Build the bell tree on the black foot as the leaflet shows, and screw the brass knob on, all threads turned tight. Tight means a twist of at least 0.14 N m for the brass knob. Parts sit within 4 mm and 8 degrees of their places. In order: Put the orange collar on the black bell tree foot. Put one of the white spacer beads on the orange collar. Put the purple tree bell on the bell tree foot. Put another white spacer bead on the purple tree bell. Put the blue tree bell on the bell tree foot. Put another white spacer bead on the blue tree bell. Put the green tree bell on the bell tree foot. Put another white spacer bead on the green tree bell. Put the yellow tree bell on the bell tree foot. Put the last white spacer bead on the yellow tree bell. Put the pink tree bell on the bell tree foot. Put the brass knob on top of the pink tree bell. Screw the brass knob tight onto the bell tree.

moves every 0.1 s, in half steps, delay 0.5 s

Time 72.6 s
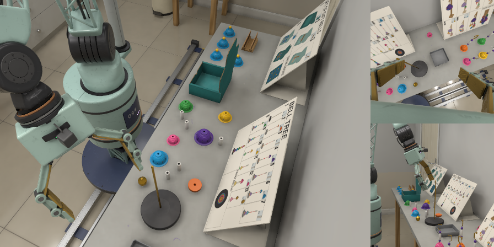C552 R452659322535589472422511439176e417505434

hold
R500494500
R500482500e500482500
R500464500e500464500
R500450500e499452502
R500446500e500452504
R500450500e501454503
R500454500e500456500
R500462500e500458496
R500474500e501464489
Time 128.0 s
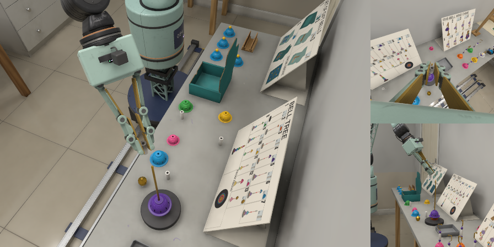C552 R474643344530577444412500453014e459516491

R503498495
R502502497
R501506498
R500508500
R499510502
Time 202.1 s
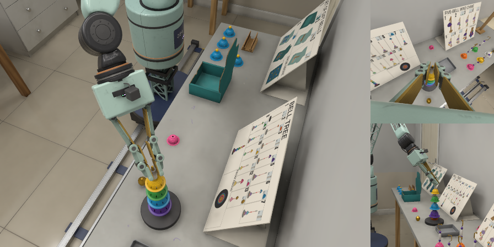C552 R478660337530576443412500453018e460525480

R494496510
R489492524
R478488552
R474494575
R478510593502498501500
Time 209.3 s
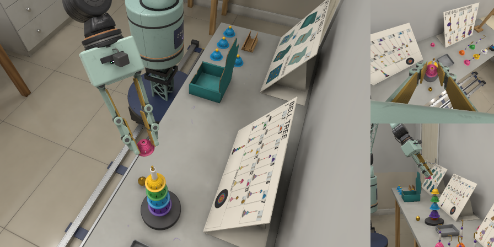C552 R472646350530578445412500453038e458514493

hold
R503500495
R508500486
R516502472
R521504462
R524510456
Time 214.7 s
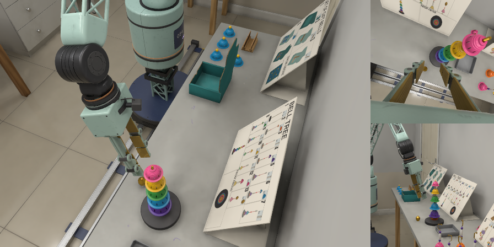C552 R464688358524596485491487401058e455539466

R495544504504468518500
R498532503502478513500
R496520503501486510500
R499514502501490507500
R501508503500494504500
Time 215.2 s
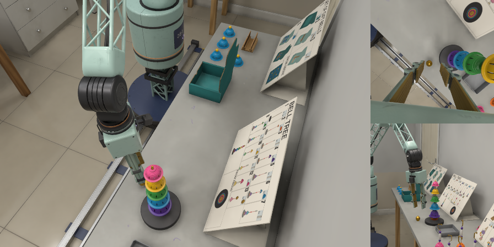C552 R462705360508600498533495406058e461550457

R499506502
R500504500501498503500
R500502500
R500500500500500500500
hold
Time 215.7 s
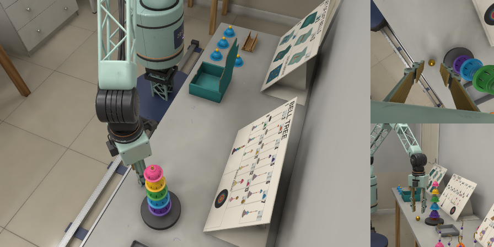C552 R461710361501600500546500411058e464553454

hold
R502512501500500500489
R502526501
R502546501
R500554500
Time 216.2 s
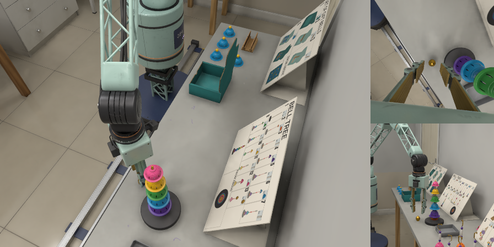C552 R461711361500600500547500412058e464554454

R500546500
R500532500
R500516500
R500508500
R500504500
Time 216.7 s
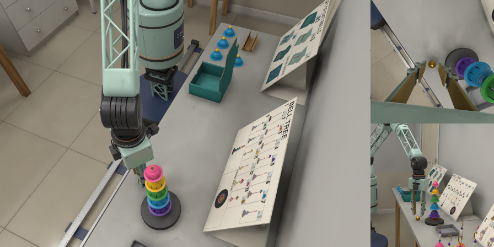C552 R461719361500600500547500412047e464558451

hold
hold
hold
R500500500500500500468
hold
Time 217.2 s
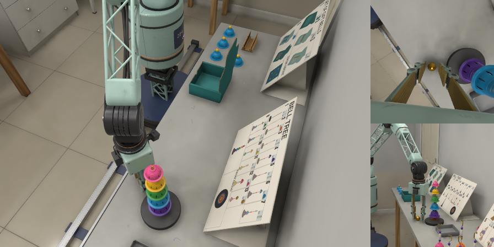C552 R461724361500600500547500412047e464561449

hold
hold
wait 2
R500498500
R500486500
R500470500
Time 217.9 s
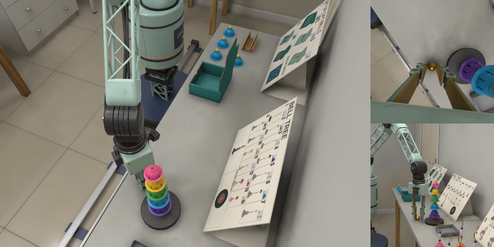C552 R461724361500600500547500412029e464561449

R500440500
R500414500
R499394502
R500386500
R500384500
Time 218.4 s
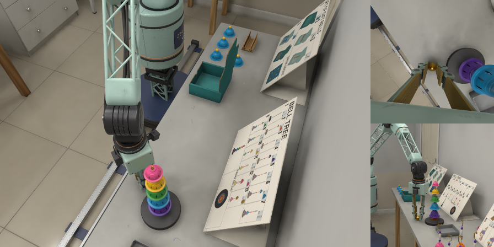C552 R461721361500600500547500412028e464559450

R501382498
R501382498
R502382497503496499500
R504384493503490499500
R507384488502482501500
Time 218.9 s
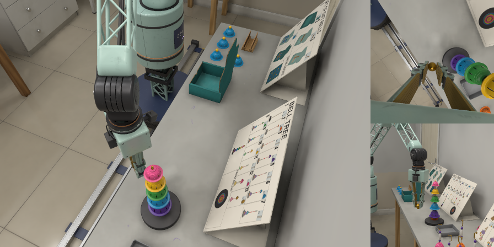C552 R461695361500600499547499412028e465545460

R513390480502472501500
R518396471502460501500
R522416464503452499500
R524438461503446499500
R524462461500444500500
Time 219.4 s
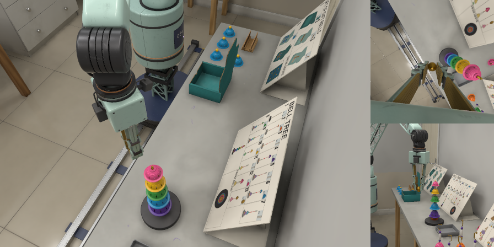C552 R462665360500600499553499415028e465535469

R526476462500444500500
R526486462500444500500
R525494459500444500500
R524500461498444499500
R524506461498446499500
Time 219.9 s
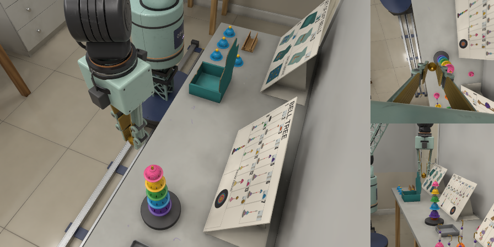C552 R467645352500600501583500444028e468537467

R524508461498446499500
R525510464498448499500
R522510469498454499500
R516508475498464499500
R512506479498474499500
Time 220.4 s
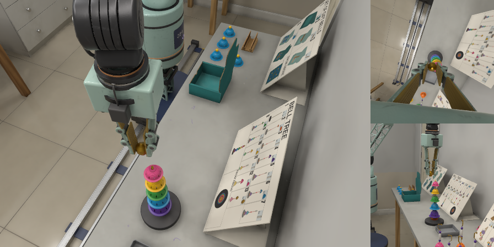C552 R473643342500600501600500491028e471547459

R508504486498480499500
R506502490500486500500
R504502493500490500500
R503502495500494500500
R502502497500494500500
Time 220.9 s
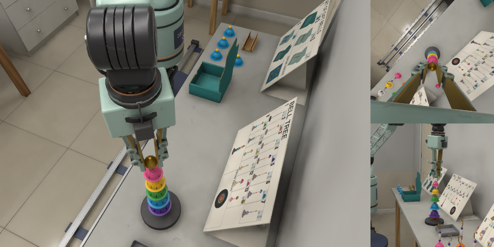C552 R478645335500600501596500528028e474557452

hold
R501500498500498500500
hold
hold
hold
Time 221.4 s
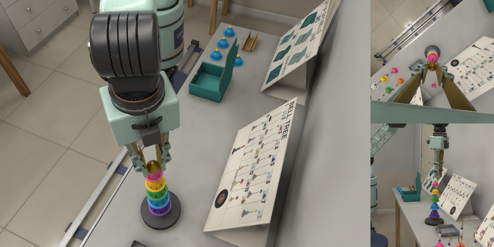C552 R479645333500600501593500536028e475559450

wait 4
R498502508
R496504516
R494504519
R492504518
R495504513
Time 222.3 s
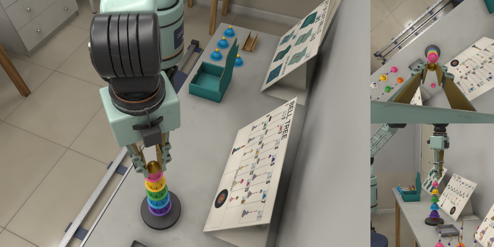C552 R479646333500600501593500537028e475560450

R495502509
R498504503500500500500
R499508502
R500508500
R501510498
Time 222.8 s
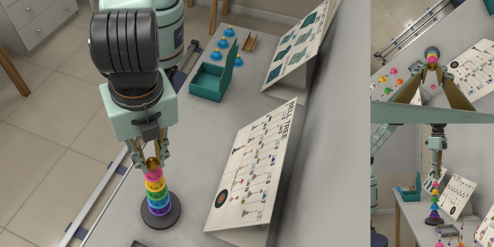C552 R478647337500600500593500537028e474554454

R500510500
R500510500
R500506500
hold
hold
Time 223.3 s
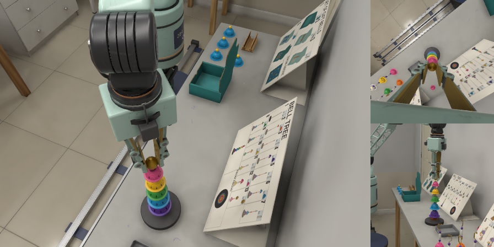C552 R478649337500600500593500537028e474553454

R500504500500532500500
R500504500500566500500
R500504500500586500500
R500504500500586500500
R500504500500586500500
R498504499500586500500
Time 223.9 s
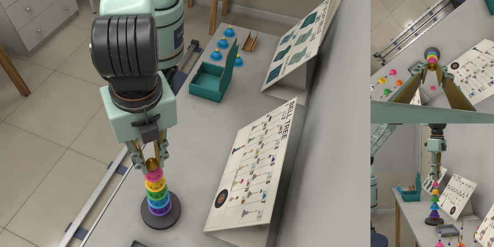C552 R478650337500600500593500536028e474553454

R498504499500586500500
R498504499500584500500
R500504500500584500500
R500504500500586500500
R499504502500586500500
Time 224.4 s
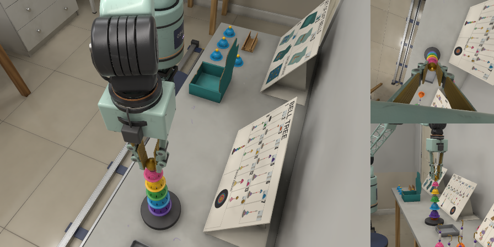C552 R478650337500600500593500464028e474553454

R497504501500586500500
R497504501500586500500
R499504502500586500500
R499504502500586500500
R499504502500586500500
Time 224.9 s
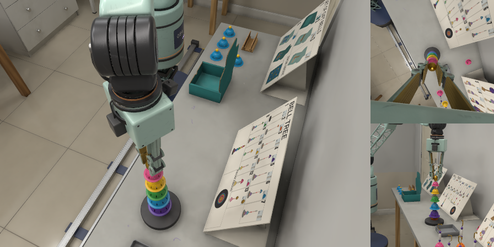C552 R478650337500600500543500410028e474553454

R499504502500586500500
R499504502500586500500
R499504502500586500500
R499504502500586500500
R499504502502584501500
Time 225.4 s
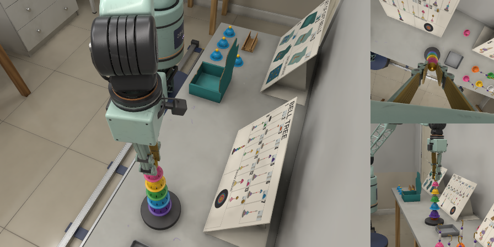C552 R478650337500600500469500405028e474553455

R499504502502570501500
R499502502500538500500
R500502504500512500500
hold
hold
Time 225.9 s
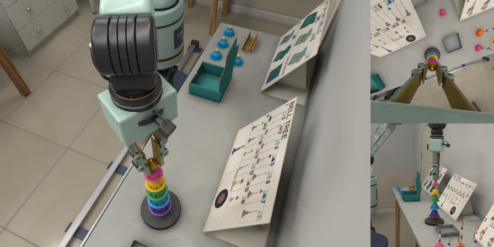C552 R478650337500600500412500453028e474553455

R499504502
R500500500500500500500
hold
hold
hold
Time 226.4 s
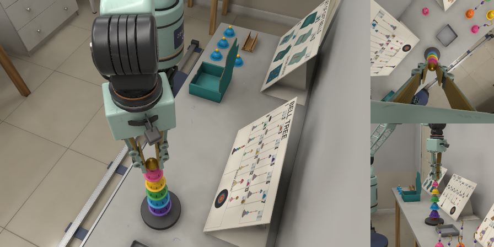C552 R478650337500600499403500475028e474552455

R500500500
hold
hold
hold
R500500500500500500512
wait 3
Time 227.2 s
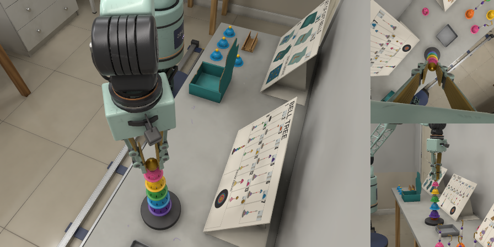C552 R478650337500600499403500475028e474552455

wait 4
R500500500500492500500
R500502500502464501500
R500502500502434501500
R500504500500416500500
R499502502500412500500
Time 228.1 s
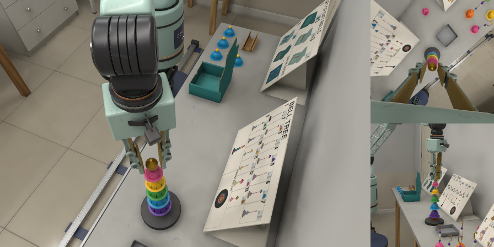C552 R478650337500600499403500475041e474552455

R499500502500414500500
R500500500500414500500
R500500500500414500500
R500500500500414500500
R500500500500414500500
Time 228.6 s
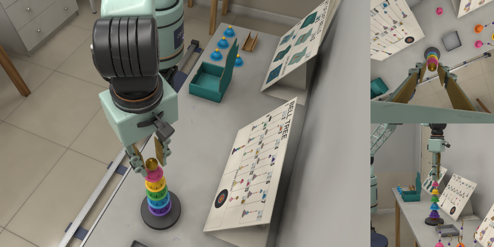C552 R478650337500600500425500433041e474553455

R500500500500414500500
R500500500500414500500
R500500500502414501500
R500498500500414500500
R501500498500416500500
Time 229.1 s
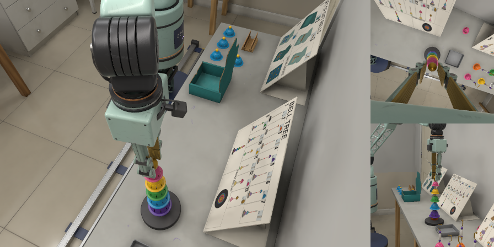C552 R478650337500600500493500400041e474553455

R500502500500416500500
R500502500500414500500
R499500502500414500500
R500498500500414500500
R500500500500414500500
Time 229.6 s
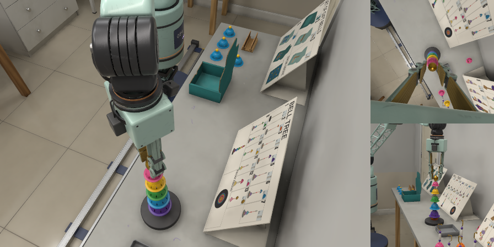C552 R478650337500600500565500424041e474553455

R500500500500414500500
R500500500500414500500
R500500500500414500500
R500502500500414500500
R500500500500414500500
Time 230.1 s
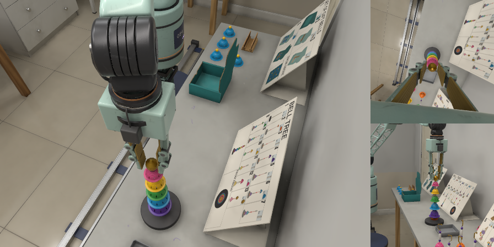C552 R478650337500600500600500491041e474553455

R500500500500414500500
R500500500500414500500
R500500500500416500500
R500500500500416500500
R500500500500414500500
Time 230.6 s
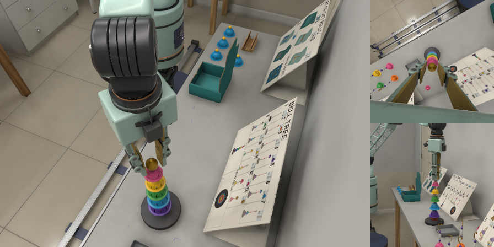C552 R478650337500600500577500563041e474553454

R500500500500414500500
R500500500500414500500
R500500500500414500500
R500500500500414500500
R500500500500414500500
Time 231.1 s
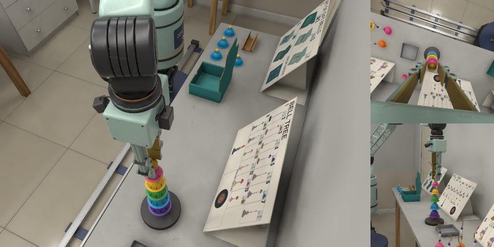C552 R478650337500600500512500599041e474553454

R500500500500414500500
R500500500500416500500
R500500500500440500500
R500500500500472500500
hold
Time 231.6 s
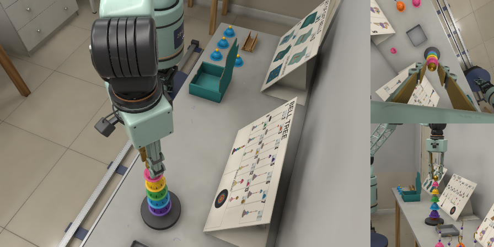C552 R478650337500600500438500579041e474553454

hold
R500500500500502500482
hold
hold
hold
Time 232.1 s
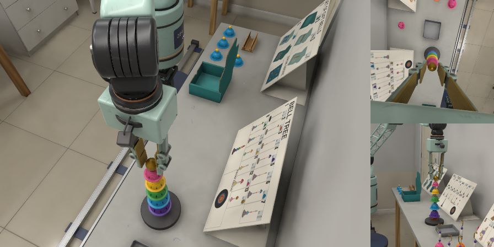C552 R478650337500600500408500538041e474553454

hold
hold
R500500500498500499492
R500500500500524500500
R500500500500558500500
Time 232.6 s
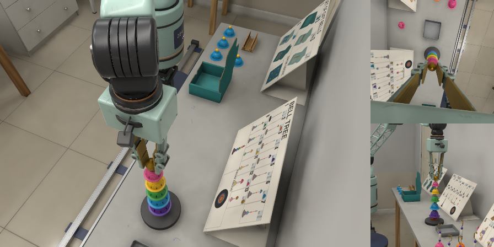C552 R478650337500600501408500539029e474553454

R500500500500580500500
R500500500500586500500
R500500500500586500500
R500500500500586500500
R500500500500586500500
R500500500500586500500
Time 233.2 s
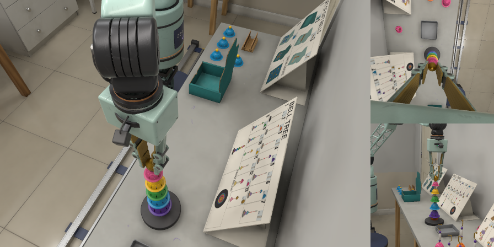C552 R478650337500600500421500562028e474553454

R500500500500586500500
R500500500500588500500
R500500500500586500500
R500500500500586500500
R500500500500586500500
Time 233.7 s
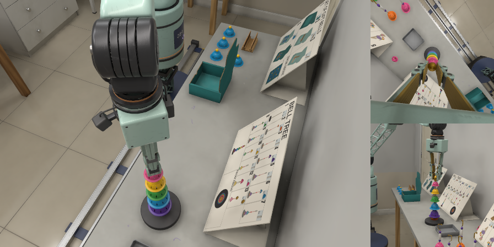C552 R478650337500600500487500599028e474553454

R500500500500586500500
R500500500500586500500
R498500499500586500500
R498500499500586500500
R500500500500586500500
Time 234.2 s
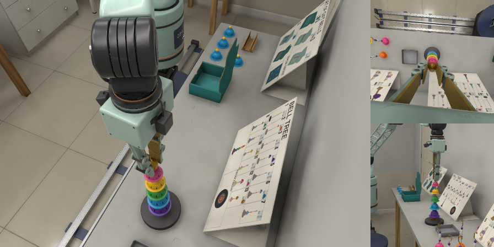C552 R478650337500600500560500580028e474553454

R500500500500586500500
R500500500502586501500
R498500499502586501500
R498500499500586500500
R498500499499586502500
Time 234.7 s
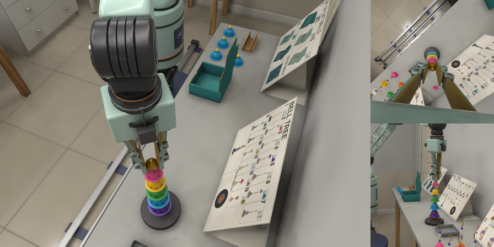C552 R478650337500600500599500515028e474553454

R500500500499586502500
R500500500500586500500
R500500500500586500500
R498500499500586500500
R500500500500586500500
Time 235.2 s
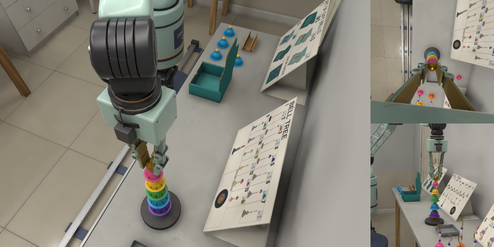C552 R478650337501600500581500441028e474553454

R500500500500586500500
R500500500500586500500
R500500500500586500500
R500500500500586500500
R500500500500586500500
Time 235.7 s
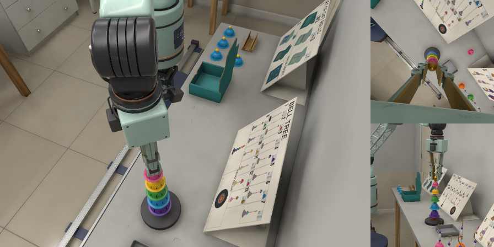C552 R478650337500600500517500401028e474553454

R500500500500586500500
R500500500500586500500
R500500500500586500500
R500500500500574500500
R500500500500542500500
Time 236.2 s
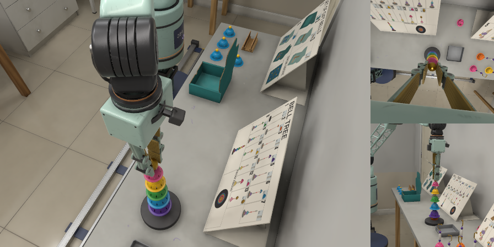C552 R478650337500600500443500418028e474553455

hold
hold
R500500500500500500512
hold
hold
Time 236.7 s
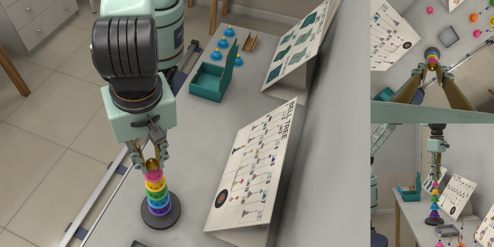C552 R478650337500600500403500475028e474553455

hold
R500500500500498500500
R500500500500472500500
R500500500500438500500
R501500498500418500500
R501500498500414500500
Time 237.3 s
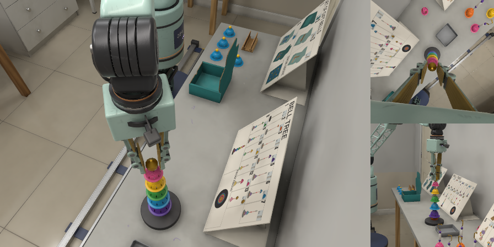C552 R478650337500600500403500477041e474553455

R500500500500414500500
R499500502500414500500
R500500500500414500500
R500500500500414500500
R500500500500414500500
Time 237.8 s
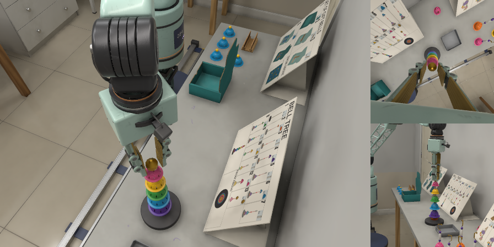C552 R478650337500600500422500438041e474553454

R500500500500414500500
R500500500500414500500
R500502500500414500500
R500500500500414500500
R498500499500414500500
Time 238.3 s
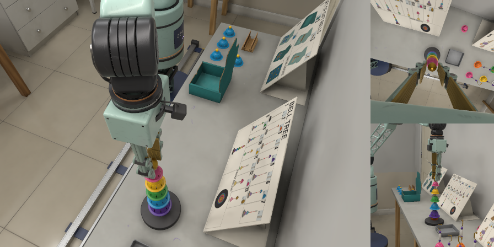C552 R478650337500600500488500401041e474553455

R500500500500414500500
R500500500500414500500
R500500500500414500500
R500500500500414500500
R500500500500414500500
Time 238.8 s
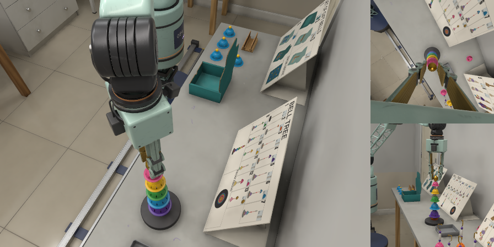C552 R478650337500600500561500421041e474553454

R500500500499414502500
R500500500499414502500
R500500500500414500500
R500500500500414500500
R500502500500414500500
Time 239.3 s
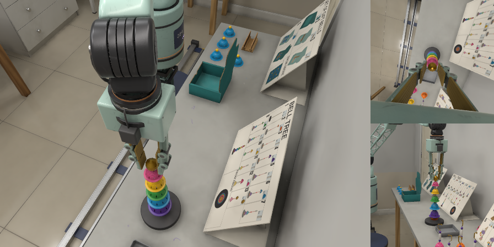C552 R478650337501600500600499494041e473553454

R500500500500414500500
R500500500500414500500
R500500500500414500500
R500498500500414500500
R500500500500414500500
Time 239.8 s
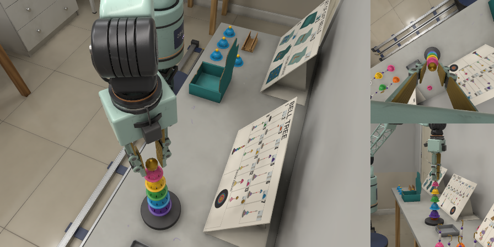C552 R478651337500600500580500560041e474553454

R500502500500414500500
R500500500500414500500
R500500500500414500500
R500500500500414500500
R500500500500414500500
